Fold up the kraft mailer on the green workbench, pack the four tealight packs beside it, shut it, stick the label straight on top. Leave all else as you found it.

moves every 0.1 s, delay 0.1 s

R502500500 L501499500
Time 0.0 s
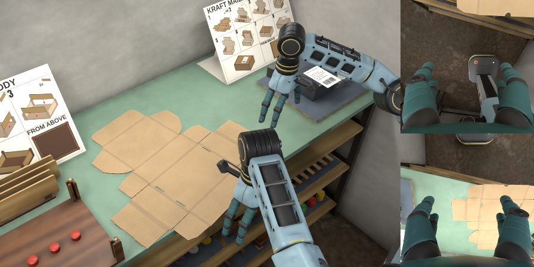C543 R554693481500600500437500422112t519434631i519566631m481566631r481434631e622667462 L525699394500600500563500578112t519566631i519434631m481434631r481566631e546665324

R502498500 L501498500
R502494500e498496500 L502494500e500494501
R502488500e499489500 L502488500e500488501
R502481500e500481501 L502481500e499481501
R502475500e498478500 L501475500e499476501
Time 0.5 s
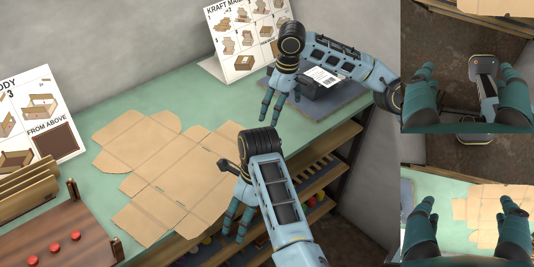C543 R554691481500600500437500422112t519434631i519566631m481566631r481434631e622666462 L525698394500600500563500578112t519566631i519434631m481434631r481566631e546663324

R502470500e495477498 L501470500e500473502
R501469500e493478496 L501468500e500472503
R502470499e494478497 L502469500e500472502
R502472499e496478498 L502471500e500474502
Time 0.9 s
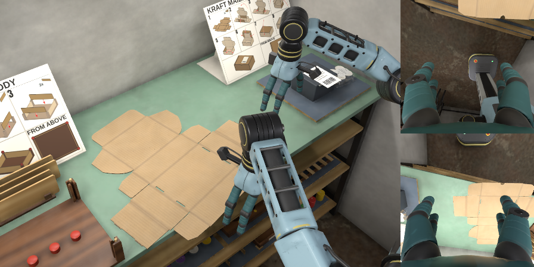C543 R554681481500600500437500422112t519434631i519566631m481566631r481434631e621657461 L525688394500600500563500578112t519566631i519434631m481434631r481566631e546654324

R502475500e499477500 L501474500e500475501
R502475500e499477500 L501475500e499475501
R502475500e499476500 L501474500e499475501
R502474500e498477500 L502473500e500474501
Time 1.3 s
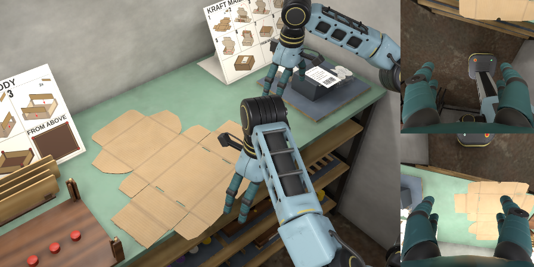C543 R554672481500600500437500422112t519434631i519566631m481566631r481434631e621649461 L525678394500600500563500578112t519566631i519434631m481434631r481566631e546645324

R502475500e499476500 L502475500e500475501
R502475500e499476500 L502475500e500475501
R502475500e499475500 L501475500e499475501
R502474500e499475500 L501473500e499474501
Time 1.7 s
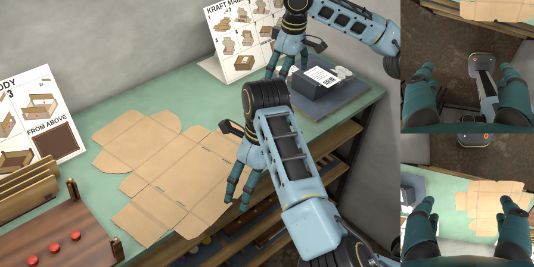C543 R554663481500600500437500422112t519434631i519566631m481566631r481434631e621640461 L525669394500600500563500578112t519566631i519434631m481434631r481566631e546636324

R502474500e499475500 L501473500e499474501
R502473500e498476500 L502473500e500474502
R502474500e499476500 L502474500e500474501
R502475499e499475501 L502474500e500474501
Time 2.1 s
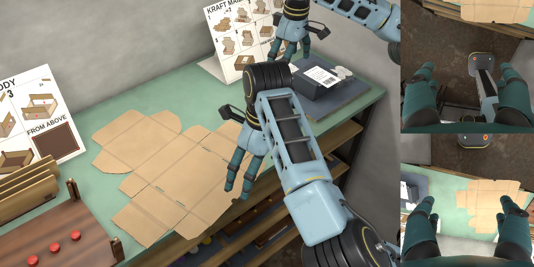C543 R554655481500600500437500422112t519434631i519566631m481566631r481434631e621630461 L525661394500600500563500578112t519566631i519434631m481434631r481566631e546627324

R502478500e502473502 L502477500e499475501
R502482500e504474504 L502481500e499477500
R503488500e503482503 L502488500e499485500
hold
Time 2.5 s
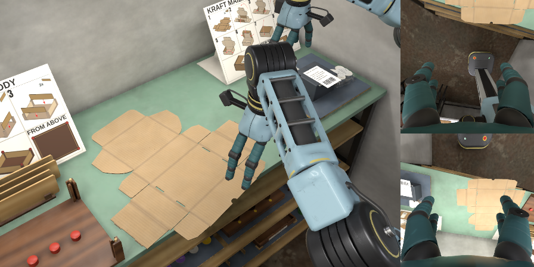C543 R554646481500600500437500422112t519434631i519566631m481566631r481434631e622620462 L525652394500600500563500578112t519566631i519434631m481434631r481566631e546618324

hold
hold
hold
hold
B502502498
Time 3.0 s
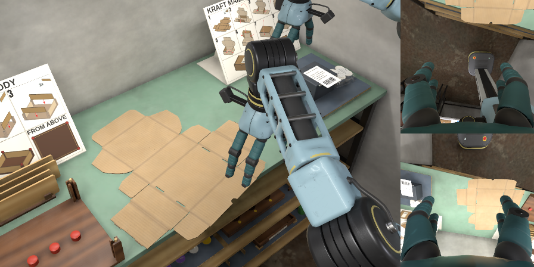C543 R554644481500600500437500422112t519434631i519566631m481566631r481434631e622618462 L525650394500600500563500578112t519566631i519434631m481434631r481566631e546616324

B509508490
L500499500 B520518478
B531527467
B539534459
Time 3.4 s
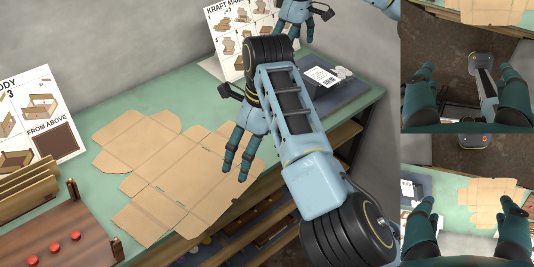C543 R554644483500600500435500424112t519434631i519566631m481566631r481434631e620618462 L522649398500600500565500576112t519566631i519434631m481434631r481566631e539616327

B543538455
B543537455
B538533459
B529526468
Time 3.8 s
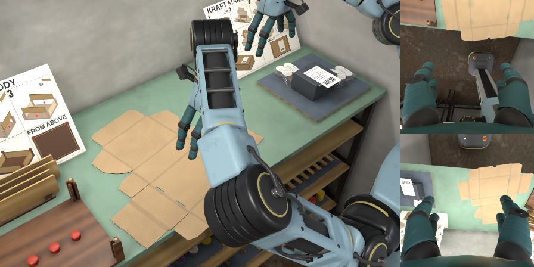C543 R543645492501600500427500432112t519434631i519566631m481566631r481434631e607618464 L502650411501600500573500568112t519566631i519434631m481434631r481566631e511616340

B518516480
hold
hold
hold
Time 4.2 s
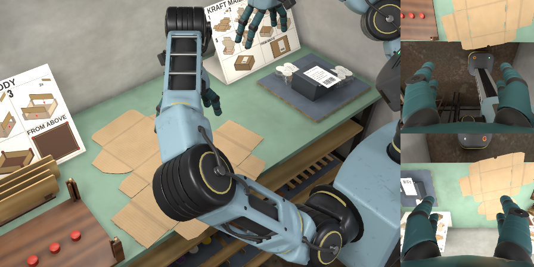C543 R538644500501600500422500438112t519434631i519566631m481566631r481434631e603617466 L491650422501600500578500562112t519566631i519434631m481434631r481566631e497616348

hold
hold
hold
hold
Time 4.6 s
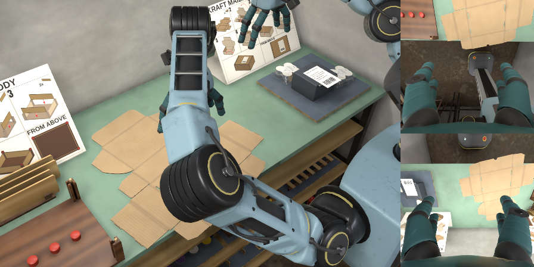C543 R540644499500600500422500438112t519434631i519566631m481566631r481434631e602618466 L493650421500600500578500562112t519566631i519434631m481434631r481566631e497616348

hold
hold
hold
R501500500
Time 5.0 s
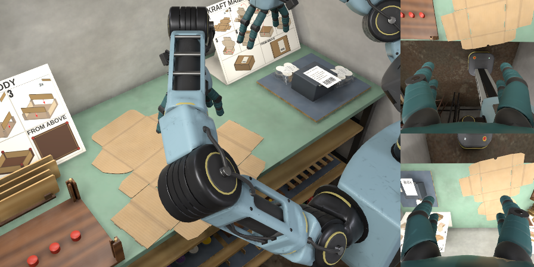C543 R540644499500600500422500438112t519434631i519566631m481566631r481434631e602618466 L492650421500600500578500562112t519566631i519434631m481434631r481566631e497616348

hold
hold
R502502501501501500500
R502506505503503499500
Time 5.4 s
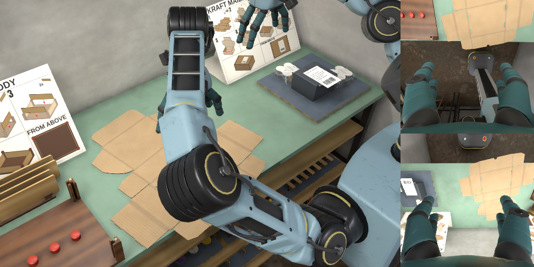C543 R539644500500600500422500438112t519434631i519566631m481566631r481434631e602618466 L492650422500600500578500562112t519566631i519434631m481434631r481566631e497616348

R500513512505506499500
R499520520507510498500
R497526527510513497500e493515508
R497532534514515497500e492518511
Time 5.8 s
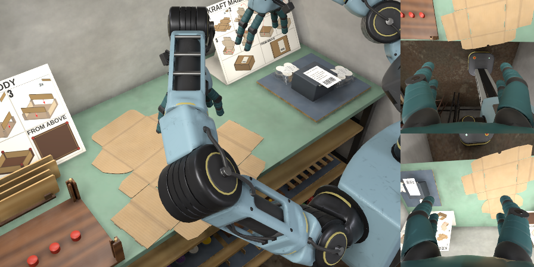C543 R539648503502600505418504443112t519434631i519566631m481566631r481434631e601619467 L492650421500600500578500562112t519566631i519434631m481434631r481566631e497616348

R496537539517517498500e492521513
R495542544521518499500e492522514
R494545548524519500500e491526514
R492547550527518502500e491529515
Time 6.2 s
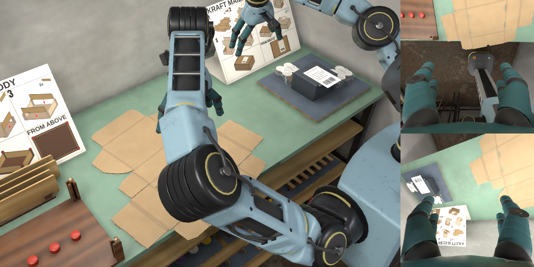C543 R537661517508597522409516463112t519434631i519566631m481566631r481434631e599626471 L492650421500600500578500562112t519566631i519434631m481434631r481566631e497616348

R489549551529516504500e491533513
R486550550532513507500e492536515
R481550547533509510500e493539513
R475549542533504514500e495543513
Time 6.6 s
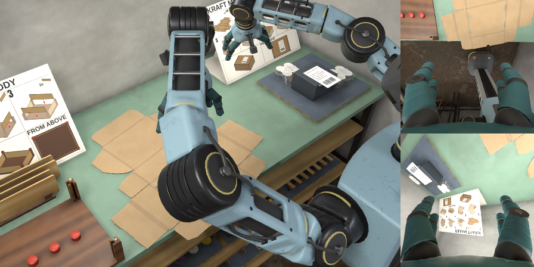C543 R534676534513588547403522486112t519434631i519566631m481566631r481434631e596637476 L492650421500600500578500562112t519566631i519434631m481434631r481566631e497616348

R468548534532499518500e496544510
R461547524531493522500e498545509
R454544512528486525500e500547509
R448538500525479526500e503547507 Le500500502
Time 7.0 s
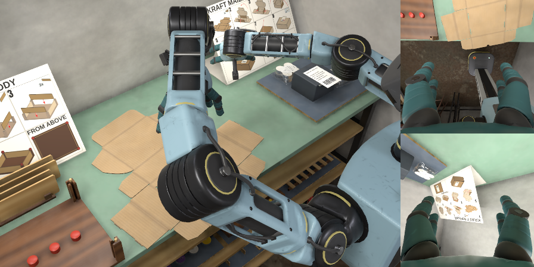C543 R522695550501561579400505498112t519434631i519566631m481566631r481434631e593652479 L492650421500600500578500562112t519566631i519434631m481434631r481566631e497616348

R443530488521472526500e505544505
R440524474518465523500e506540503
R440519461516460519500e507536501
R442512449515455513500e508532501
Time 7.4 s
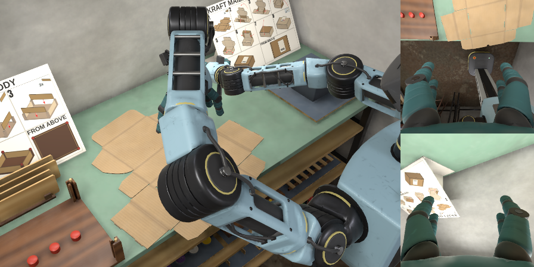C543 R502706549462533586408480467112t519434631i519566631m481566631r481434631e594668481 L492650421500600500578500562112t519566631i519434631m481434631r481566631e497616348

R446501442517451505500e508523502
R453491439523449496500e508512502
R464487440529450487500e506502504
R478493446533453479500
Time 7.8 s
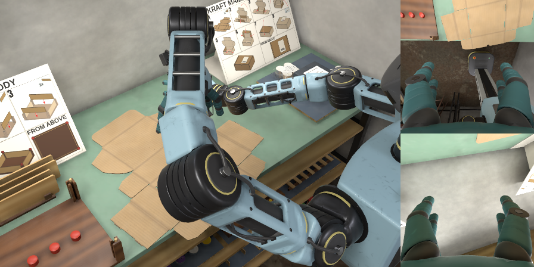C543 R482708532423515562436482425112t519434631i519566631m481566631r481434631e596676481 L492650421500600500578500562112t519566631i519434631m481434631r481566631e497616348

R492505456534458472500
R505517469534464468500e505495504
R516524483533471466500e504496504
R526528500532478465500e503497504
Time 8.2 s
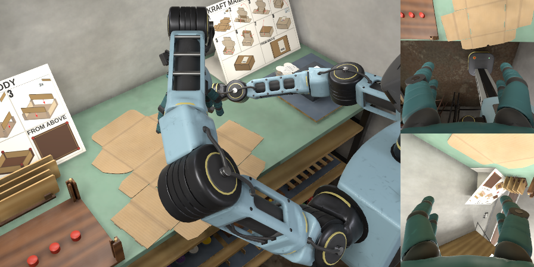C543 R474708512405527516493532406112t519434631i519566631m481566631r481434631e598673483 L492650421500600500578500562112t519566631i519434631m481434631r481566631e497616348

R533528513531484465500e502496504
R536524523529489467500e501495503
R538519530527494469500e501495502
R537512534524498472500e501495500
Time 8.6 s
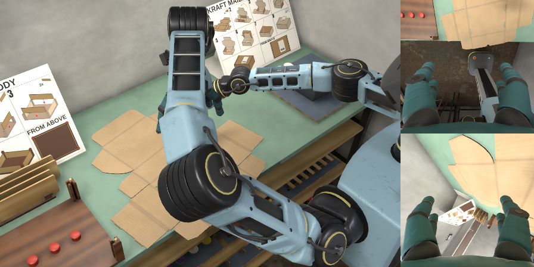C543 R484719514420559513532559426112t519434631i519566631m481566631r481434631e600672485 L492650421500600500578500562112t519566631i519434631m481434631r481566631e497616348

R536506535521501475500e499496500
R532501532518502479500e500497499
R527498528515503483500e498498499
R522497522512503487500e498498499
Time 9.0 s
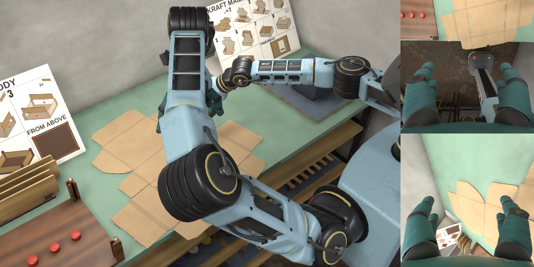C543 R496723527441575530553563443112t519434631i519566631m481566631r481434631e601670486 L492650421500600500578500562112t519566631i519434631m481434631r481566631e497616348

R516497515508502491500
R510497508505501495500
hold
hold
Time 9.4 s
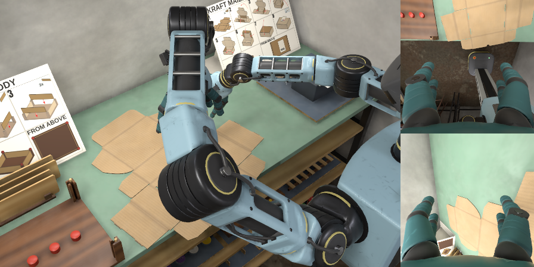C543 R502723533452578540559562449112t519434631i519566631m481566631r481434631e601669486 L492650421500600500578500562112t519566631i519434631m481434631r481566631e497616348

hold
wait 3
R503498499
hold
R503498499
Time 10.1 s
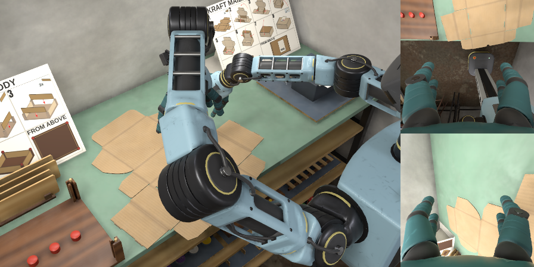C543 R502723533452578540560563450112t519434631i519566631m481566631r481434631e601669486 L492650421500600500578500562112t519566631i519434631m481434631r481566631e497616348

hold
hold
L490513505504491500500t500495500i500505500m500505500r500495500e488513499
L478528510509481500500e478527496
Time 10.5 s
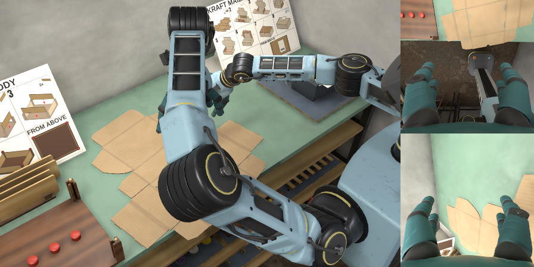C543 R503722533452578540560563450112t519434631i519566631m481566631r481434631e601669486 L492650421500600500578500562112t519566631i519434631m481434631r481566631e497616348

L469538513512474500500t500495500i500505500m500505500r500495500e473537494
L466540514513473500500t500496500i500504500m500504500r500495500e478534492
L467540514513473500500t500491502i500513503m500513503r500487503
L469540514513473501500t500498500i500502500m500502500r500498500e486527492
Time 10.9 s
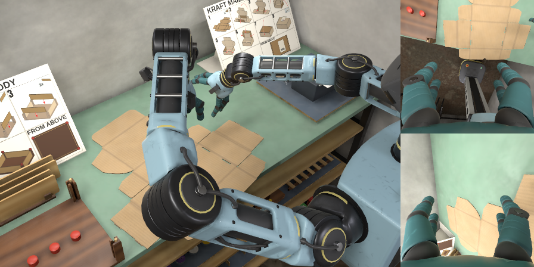C543 R503723533452578540560563450112t519434631i519566631m481566631r481434631e601669486 L483661426499599511559491580104t519560631i519440631m481440631r481560631e490626346

L469540514513472501500t500491501i500515502m500515502r500485502e488526493
L468540515513472501500t500503499i500496498m500496498r500504498
L467540515513472500500
L468540515513473500500r500508498e492522498
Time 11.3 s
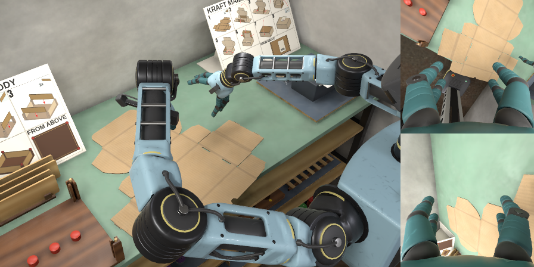C543 R503722533452578540560563450112t519434631i519566631m481566631r481434631e601669486 L472674431494597523534480592087t519553632i519449633m481449633r481550633e485635343

L469540515513473501500i500496499m500496499
L469540515514472501500
L469540515514472501500e493519505
L468540515513472501500e493518508
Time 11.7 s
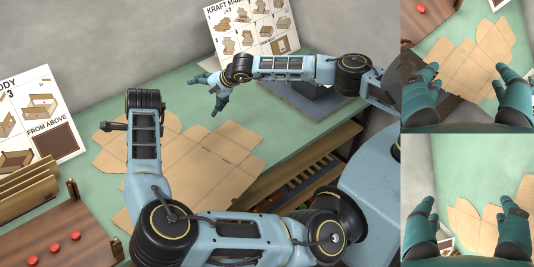C543 R503722533452578540560563450112t519434631i519566631m481566631r481434631e601669486 L460689437485593534502466594099t519558631i519442631m481442631r481557631e483642343

L468540515513473501500
L468540516513473501500
L469540516513473501500e494517520
L469540516513472502500
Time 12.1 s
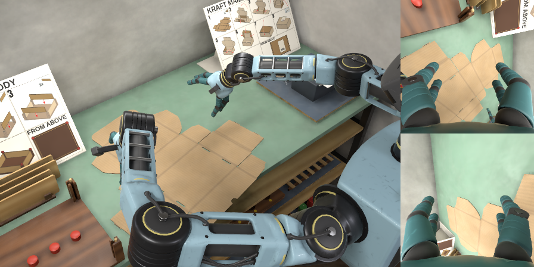C543 R503722533452578540560563450112t519434631i519566631m481566631r481434631e601669486 L448703442472587540471453583100t519558631i519442631m481442631r481558631e481648347

L469540516513472502500
L471538515513474501500
L480525511510482501500
L491512505
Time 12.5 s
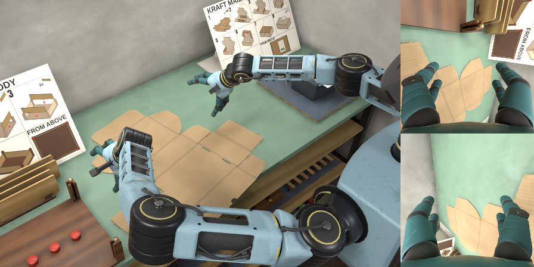C543 R503722533452578540560563450112t519434631i519566631m481566631r481434631e601669486 L436718448458581540447442561100t519558631i519442631m481442631r481558631e479654355

hold
hold
hold
hold
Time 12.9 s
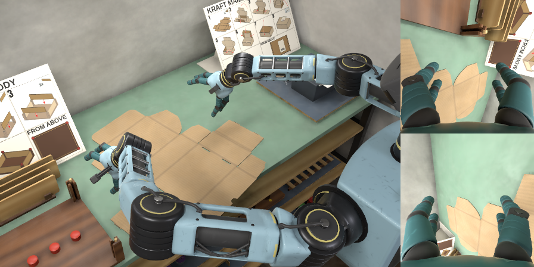C543 R503722533452578540560563450112t519434631i519566631m481566631r481434631e602669486 L432723450452578541440437550100t519558631i519442631m481442631r481558631e479655358

hold
L502498500
hold
hold
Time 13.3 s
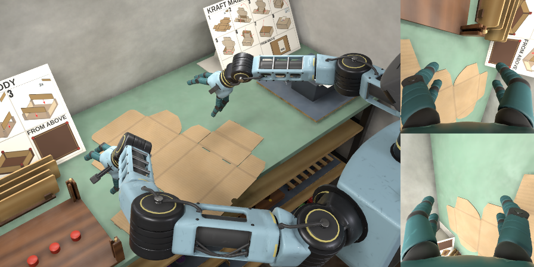C543 R503722533452578540560563450112t519434631i519566631m481566631r481434631e601669486 L432723450452578541441437550100t519558631i519442631m481442631r481558631e479655358

hold
hold
R502515499500501500500t500505500i500495500m500495500r500505500 L501514500
R503530499 L501529501
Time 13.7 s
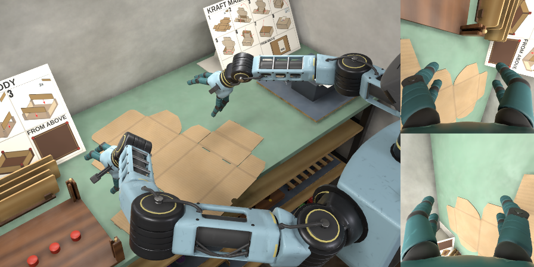C543 R503722533452578540560563450112t519434631i519566631m481566631r481434631e602669486 L432722450452578541441437550100t519558631i519442631m481442631r481558631e479655358

R503539499t500505500i500495500m500495500r500505500 L501538501500501500500
R503536500t500504500i500496500m500496500r500504500 L501536501
R503528499t500508502i500487503m500487503r500513503 L501528500
R503520499t500502500i500498500m500498500r500502500 L502520500
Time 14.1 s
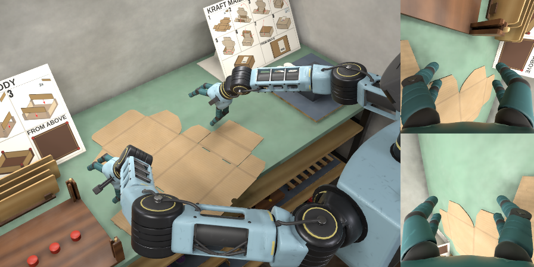C543 R503734533453578541559562449103t519440631i519560631m481560631r481440631e600674484 L432734451453578541441438551100t519558631i519442631m481442631r481558631e479660361

R503510498t500510501i500485502m500485502r500515502 L502510500
Rt500497499i500504499m500504499r500496499 L502504499
R502501499t500496499i500505498m500505498r500495498 Le501497506
R501500500r500492498
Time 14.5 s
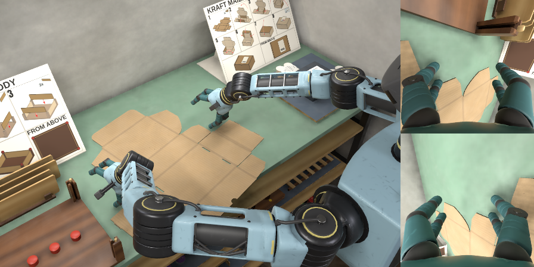C543 R504739533453578541559563449089t519446632i519551633m481551633r481448633e599677483 L432739451453578541441438551098t519558631i519444631m481443631r481558631e479662362

Ri500507498m500508498
Ri500507498m500507498 Li500497500m500497500
R502501499i500508498m500508498
R505501497i500508498m500508498 L504500497i500496499
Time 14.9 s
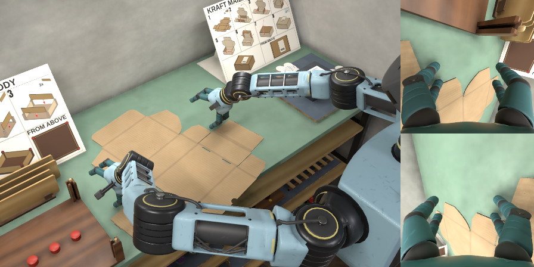C543 R503739533453578541559562449096t519442631i519554632m481554632r481442631e598677483 L432739451453578541441438551098t519558631i519444632m481444632r481558631e479661363

R510501494500501500500i500508498m500508498 L509500495m500496499
R519501494500502500500i500508498m500508498 L519500498500502501500i500495499
R529501495500503500500i500508498m500509498 L527500504500503501500i500495499
R535501498500503500500i500508498 L533500509500505500500m500495498
